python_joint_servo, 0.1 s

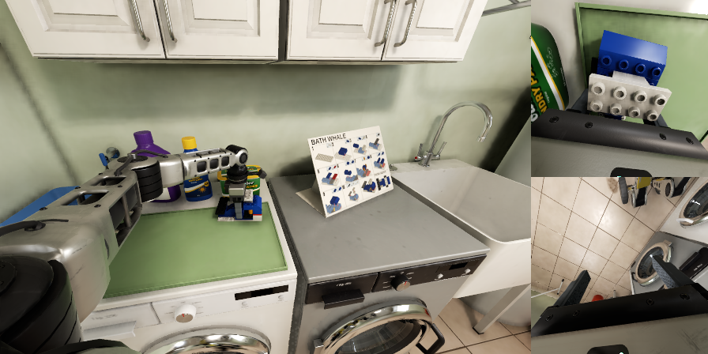R joints -10 107 31 135 -64 92 -129, 279 -292 1087, 0 0 -100, 0 100 0, 110. L joints 77 55 -86 57 87 -81 129, 518 462 892, 0 0 -100, -80 -60 0, 67. Torso joints 432. Base. Head 36 29. Camera 114 53 1333, 71 52 -48, 59 -81 0
right.servo_j([-0.180, 1.860, 0.541, 2.349, -1.123, 1.609, -2.248])
right.gripper.move(0.110)
left.servo_j([1.352, 0.959, -1.498, 1.002, 1.522, -1.414, 2.252])
left.gripper.move(0.067)
torso.move(0.432)
base.move(0.000, 0.000, 0.000)
head.move(0.628, 0.499)

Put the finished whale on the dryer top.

left.gripper.move(0.053)
head.move(0.627, 0.499)
